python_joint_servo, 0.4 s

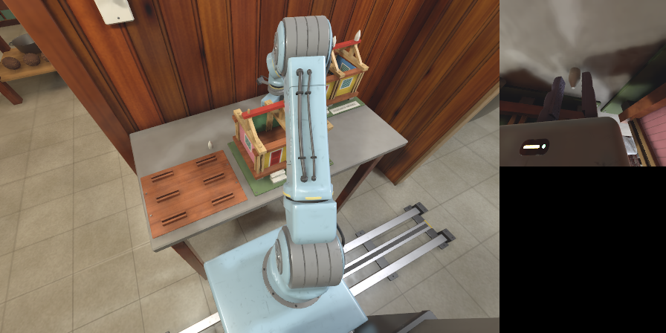R joints 21 47 -3 85 -12 57 110, 602 -232 18, 0 1 -100, 49 -87 -1, 28. Torso joints 421. Base. Camera 6 154 610, 53 -24 -81, -42 -91 0
arm.servo_j([0.374, 0.815, -0.056, 1.476, -0.203, 1.000, 1.912])
arm.gripper.move(0.028)
torso.move(0.421)
base.move(0.000, 0.000, 0.000)

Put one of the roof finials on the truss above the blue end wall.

arm.servo_j([0.368, 0.828, -0.057, 1.498, -0.188, 0.959, 1.926])
arm.gripper.move(0.021)
